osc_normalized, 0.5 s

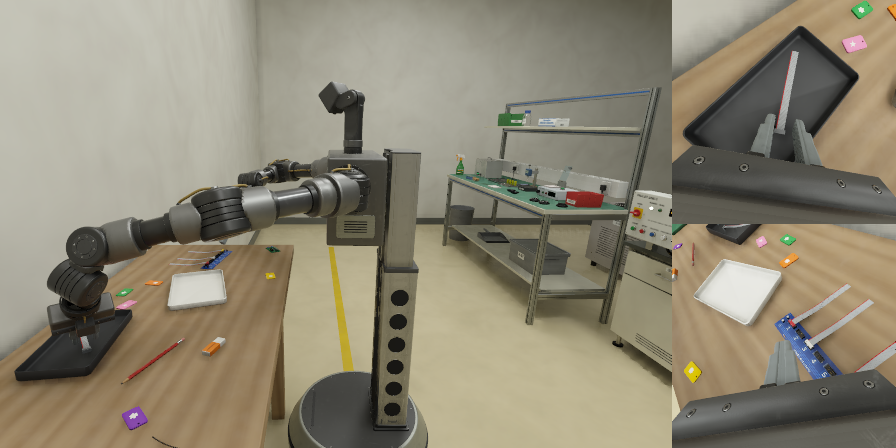R 528 -89 82, 30 65 -70, 86 -50 -10, 0. L 673 505 43, 35 -44 -83, -78 -62 0, 26. Base. Camera 121 1252 513, -1 -97 -26, -100 1 2

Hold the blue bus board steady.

[0.006, -0.020, -0.018, 0.000, 0.000, -0.007, 1.00, -0.077, -0.461, 0.289, 0.018, 0.027, 0.171, 0.53, 0.000, 0.000, 0.000]
